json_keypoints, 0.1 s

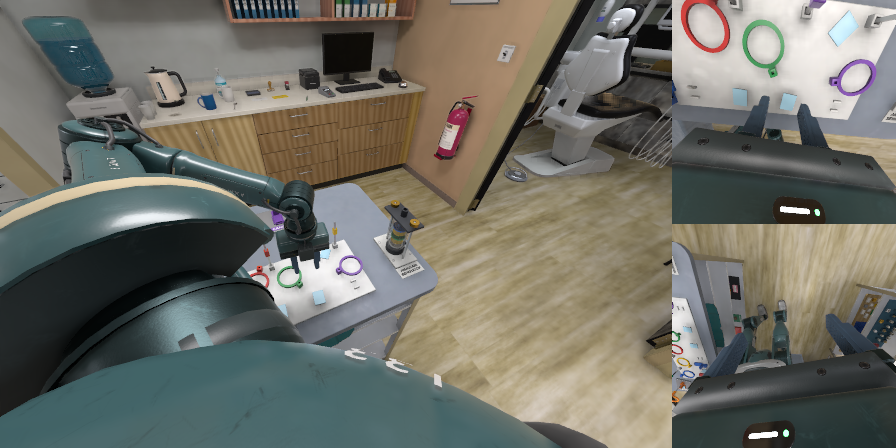R 351 -224 409, 0 0 -100, 0 -100 0, 110. L 264 355 122, -1 0 -100, 89 -45 -1, 40. Base. Head 46 44. Camera 86 59 594, 50 52 -69, 72 -69 0
{"right": {"points": [351.1, -224.2, 528.7, 351.1, -159.2, 408.7, 351.1, -289.2, 408.7]}, "left": {"points": [264.7, 355.3, 241.5, 290.8, 341.7, 121.3, 236.7, 368.8, 121.8]}, "base": [0.0, 0.0, 0.000], "head": [0.811, 0.767]}

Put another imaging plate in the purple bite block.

{"right": {"points": [351.2, -224.1, 528.5, 351.2, -159.1, 408.5, 351.2, -289.1, 408.5]}, "left": {"points": [263.3, 322.0, 200.2, 289.3, 306.9, 80.2, 235.6, 334.7, 80.3]}, "base": [-0.1, -0.1, 0.000]}
